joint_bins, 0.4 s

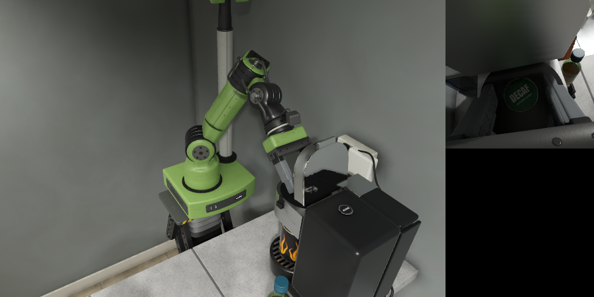R joints 115 -33 70 96 -60 19 -153, 496 29 1403, 75 -2 -66, -2 -100 0, 61. Torso joints 381. Camera 922 -434 1897, -72 42 -55, 51 86 -1

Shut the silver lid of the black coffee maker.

86 142 81 115 123 146 136 167 128
